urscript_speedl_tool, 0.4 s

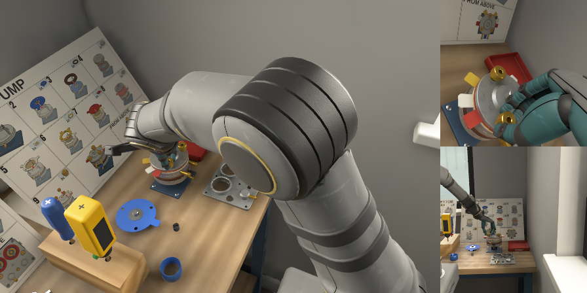R -130 530 511, 0 100 -1, 5 1 100, 11, tips 14 27 104, 20 50 105, 4 51 105. Base. Camera 638, -2 69 72, 100 3 0

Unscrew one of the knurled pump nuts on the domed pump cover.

speedl(in_tool([0.000, -0.001, 0.002, 0.02, 0.00, -1.32]), a=5)
rq_move(255)
set_thumb([-0.004, 0.001, 0.000])
set_index([0.000, 0.000, 0.000])
set_middle([0.000, 0.000, 0.000])
set_base([0.000, 0.000, 0.000])
